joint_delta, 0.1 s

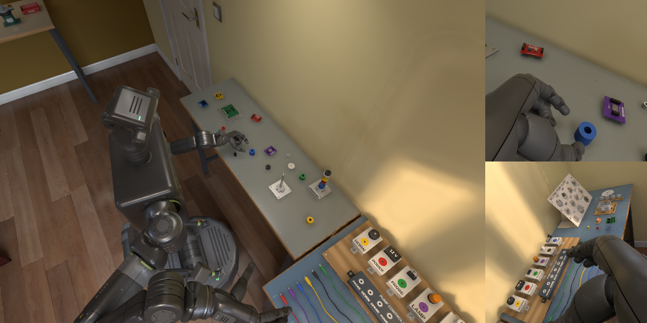R joints 90 143 -41 137 102 -63 98, 206 -463 1321, 79 29 -54, 32 -95 -4, 96, tips 15 -12 123, 21 106 124, 4 106 125, -13 107 122, -28 104 102. L joints -18 18 -4 128 -6 -51 89, 408 231 897, 61 -49 -62, -62 -78 0, 24, tips 15 -19 125, 15 -74 125, 6 -43 74, -10 -40 66, -21 -39 60. Torso joints 357. Base. Camera 126 -534 1962, 19 53 -83, 94 -34 -1

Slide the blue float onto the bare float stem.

R500500499500499500500500 L523480484465481511498500t500500500i500500500m500499500r500500499l500500500 B500500500
